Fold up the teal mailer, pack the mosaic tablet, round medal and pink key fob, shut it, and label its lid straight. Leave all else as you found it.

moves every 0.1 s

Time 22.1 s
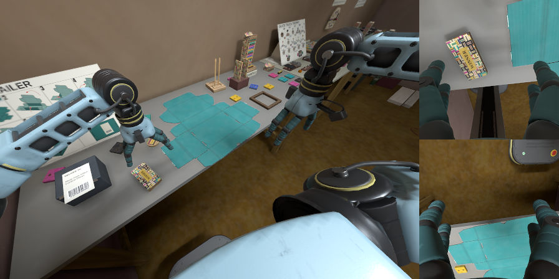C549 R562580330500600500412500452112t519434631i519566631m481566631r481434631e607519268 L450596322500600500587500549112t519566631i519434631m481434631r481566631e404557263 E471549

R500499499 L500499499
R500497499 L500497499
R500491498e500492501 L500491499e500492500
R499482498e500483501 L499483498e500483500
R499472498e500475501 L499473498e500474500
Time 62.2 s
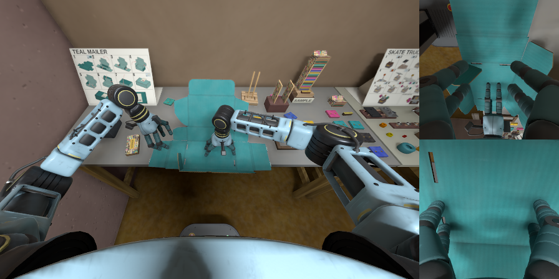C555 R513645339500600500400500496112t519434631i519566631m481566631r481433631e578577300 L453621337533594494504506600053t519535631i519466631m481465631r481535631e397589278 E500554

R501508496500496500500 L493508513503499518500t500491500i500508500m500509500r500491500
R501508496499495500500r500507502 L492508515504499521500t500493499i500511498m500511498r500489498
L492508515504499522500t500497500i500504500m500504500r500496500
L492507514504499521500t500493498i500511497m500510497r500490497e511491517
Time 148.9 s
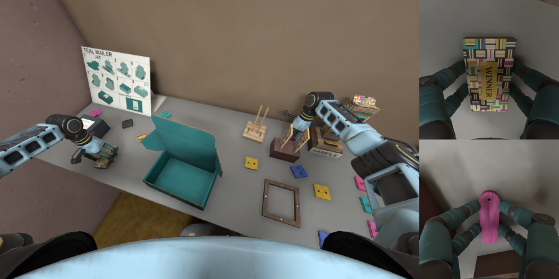C555 R604645358497600496561505579021t519482630i519519630m481519630r481482630e603577285 L381644330500600500400500509052t519534631i519466631m481466631r481534631e376566257 E500554

R501483499 L500456499
R503467502 L500448499
R504455504 L500444499
R506445505 L501443499
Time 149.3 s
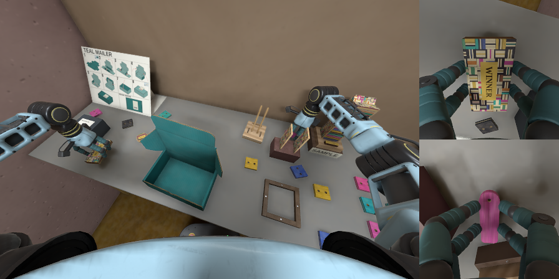C555 R605638359497600496561505579021t519482630i519519630m481519630r481482630e604575284 L381630330500600500400500508052t519534631i519466631m481466631r481534631e374561254 E500554

R505441505 L500446499
R504440503 L501460499
R502440502
R501439500e501476506 L500490499
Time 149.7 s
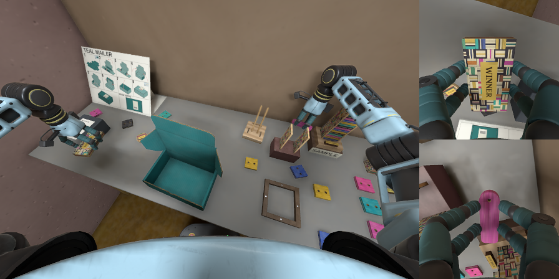C555 R606619360497600496561505579021t519482630i519519630m481519630r481482630e605568286 L381616330500600500400500508052t519534631i519466631m481466631r481534631e374559253 E500554

R500439499e500474507
R500439499
R500442498
R500458498
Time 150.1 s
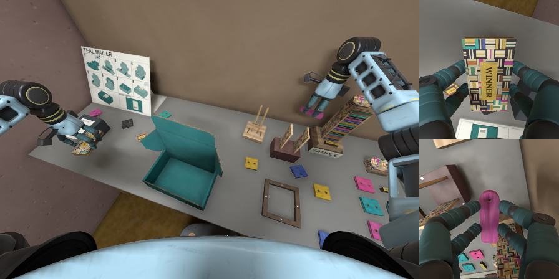C555 R606601361497600496561505579021t519482630i519519630m481519630r481482630e606561287 L381615330500600500400500509052t519534631i519466631m481466631r481534631e374559253 E500554

hold
hold
R501497499
hold
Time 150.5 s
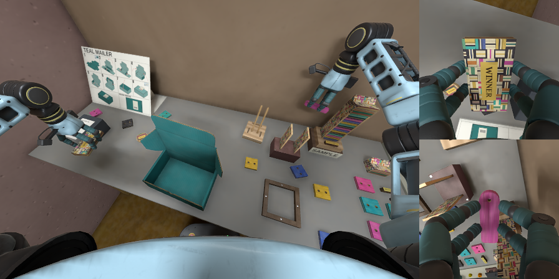C555 R606595360497600496561505579021t519482630i519519630m481519630r481482630e605558288 L381615330500600500400500509052t519534631i519466631m481466631r481534631e374559253 E500554

hold
hold
B497506495
B492516487
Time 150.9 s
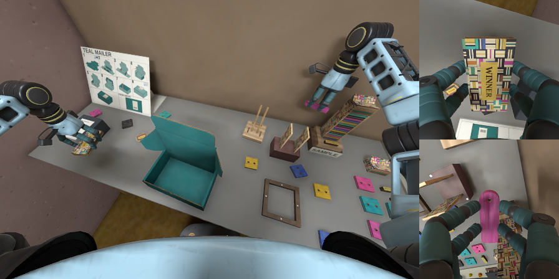C555 R606595360496600496561506579021t519482630i519519630m481519630r481482630e604558289 L381615330500600500400500509052t519534631i519466631m481466631r481534631e373558252 E500554

Rt500509497 B487528476
B483538468
B479548461
B475555455
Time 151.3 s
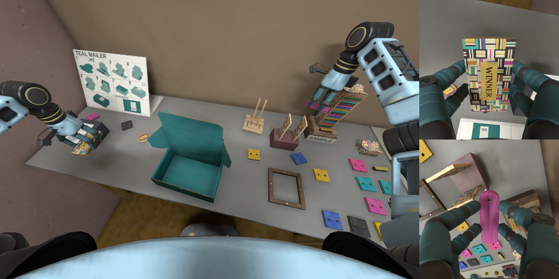C555 R606595360497600496561505579021t519482630i519519630m481519630r481482630e606558291 L380615330500600500400500508052t519534631i519466631m481466631r481534631e375558252 E500554

B473560450
B472563447
B473564447
B474561449
